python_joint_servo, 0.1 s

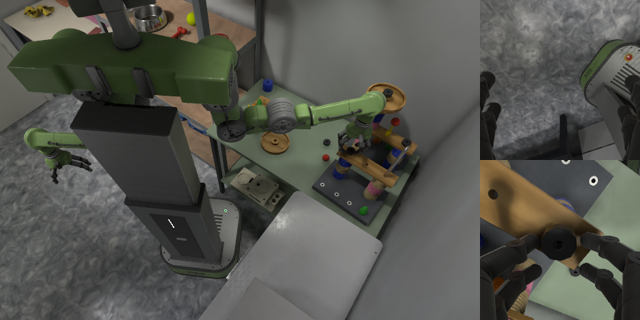R joints 78 9 74 18 135 126 -32, 182 -692 964, 0 0 -100, 0 100 0, 41, tips 19 -28 146, 18 29 147, -18 29 147, -18 -28 147. L joints 102 -28 49 84 131 132 150, 11 507 842, 0 0 -100, 51 -86 0, 126, tips 18 74 147, 18 -74 147, -18 -74 147, -18 74 147. Torso joints 758. Base. Camera -546 -357 1942, 53 9 -84, 12 -99 -3
right.servo_j([1.366, 0.155, 1.293, 0.317, 2.362, 2.199, -0.567])
right.gripper.move(0.041)
right.move_thumb(0.019, -0.028, 0.146)
right.move_index(0.018, 0.029, 0.147)
right.move_middle(-0.018, 0.029, 0.147)
right.move_ring(-0.018, -0.028, 0.147)
left.servo_j([1.788, -0.489, 0.852, 1.463, 2.294, 2.309, 2.614])
left.gripper.move(0.126)
left.move_thumb(0.018, 0.074, 0.147)
left.move_index(0.018, -0.074, 0.147)
left.move_middle(-0.018, -0.074, 0.147)
left.move_ring(-0.018, 0.074, 0.147)
torso.move(0.758)
base.move(0.000, 0.000, 0.000)

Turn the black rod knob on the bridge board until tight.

right.servo_j([1.368, 0.097, 1.357, 0.310, 2.365, 2.196, -1.100])
right.move_thumb(0.019, -0.028, 0.147)
left.servo_j([1.789, -0.482, 0.838, 1.471, 2.291, 2.313, 2.611])
